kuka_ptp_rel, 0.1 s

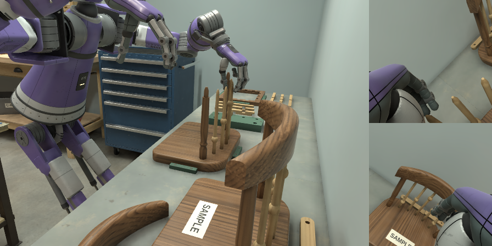R joints 116 75 -57 111 -101 90 -146, 487 -337 368, 0 0 -100, 100 -1 0, 96, tips 15 -12 123, 21 106 124, 4 106 125, -13 107 122. L joints 103 30 -64 96 54 -83 43, 596 55 242, 0 0 -100, -96 28 0, 24, tips 15 -27 125, 24 -66 125, 6 -66 126, -10 -40 66. Torso joints 417. Base. Camera 761 -858 448, -31 88 -35, 94 34 2

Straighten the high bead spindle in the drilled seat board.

L: PTP_REL {A1 -0.19, A2 -0.03, A3 -0.07, A4 -0.01, A5 -0.19, A6 0.15, A7 0.05}
L: GRIP(24.3)
